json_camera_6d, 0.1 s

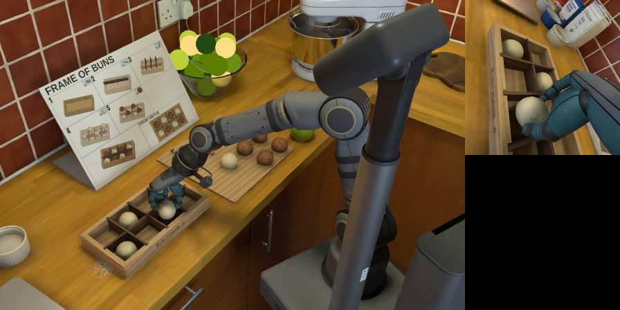R -160 123 1210, 0 78 63, -99 7 -9, 23, tips 13 14 104, 13 63 105, 5 37 56. Base. Camera 927, 0 -77 -63
{"arm": {"position": [-0.160, 0.123, 1.210], "rotation": [0.120, 0.627, -0.770, -0.993, 0.074, -0.094], "gripper": 0.023, "thumb": [0.013, 0.014, 0.104], "index": [0.013, 0.063, 0.105], "middle": [0.005, 0.037, 0.056]}, "base": [0.000, 0.000, 0.000]}

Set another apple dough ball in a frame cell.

{"arm": {"position": [-0.160, 0.141, 1.225], "rotation": [0.120, 0.627, -0.770, -0.993, 0.074, -0.095], "gripper": 0.008, "thumb": [0.013, 0.019, 0.104], "index": [0.013, 0.059, 0.105], "middle": [0.005, 0.037, 0.056]}, "base": [0.000, 0.000, 0.000]}
